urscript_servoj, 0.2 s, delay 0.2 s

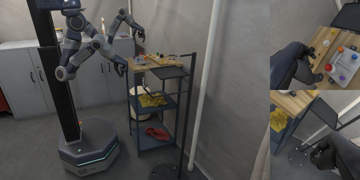R joints -4 -19 48 138 37 -91 -26, 287 -312 873, 0 0 -100, 100 0 0, 0, tips 14 38 123, 19 49 125, 6 44 68, -10 41 61, -21 40 55. L joints -12 47 -13 99 12 -106 4, 511 11 1000, 0 0 -100, -89 46 0, 28, tips 15 -17 125, 15 -77 125, 6 -43 74, -10 -41 65, -22 -40 59. Torso joints 555. Base. Camera 102 -1210 1231, 25 86 -45, 95 -30 -4
servoj([-0.0719, -0.3386, 0.8435, 2.4143, 0.6378, -1.5920, -0.4616]) # right
rq_move(255) # right
set_thumb([0.014, 0.038, 0.123]) # right
set_index([0.019, 0.049, 0.125]) # right
set_middle([0.006, 0.044, 0.068]) # right
set_ring([-0.010, 0.041, 0.061]) # right
set_little([-0.021, 0.040, 0.055]) # right
servoj([-0.2075, 0.8144, -0.2277, 1.7210, 0.2044, -1.8551, 0.0684]) # left
rq_move(181) # left
set_thumb([0.015, -0.017, 0.125]) # left
set_index([0.015, -0.077, 0.125]) # left
set_middle([0.006, -0.043, 0.074]) # left
set_ring([-0.010, -0.041, 0.065]) # left
set_little([-0.022, -0.040, 0.059]) # left
set_torso([0.555])
set_base([0.000, 0.000, 0.0000])

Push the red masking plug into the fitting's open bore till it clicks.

servoj([-0.0736, -0.3352, 0.8448, 2.4156, 0.6357, -1.5965, -0.4606]) # right
set_thumb([0.015, 0.041, 0.122]) # right
set_index([0.019, 0.051, 0.125]) # right
set_ring([-0.010, 0.040, 0.061]) # right
set_little([-0.021, 0.040, 0.056]) # right
servoj([-0.1149, 0.9094, -0.3249, 1.8210, 0.3276, -2.0096, 0.1729]) # left
rq_move(180) # left
set_ring([-0.010, -0.040, 0.065]) # left
set_little([-0.021, -0.039, 0.059]) # left
set_base([0.000, 0.000, 0.0002])
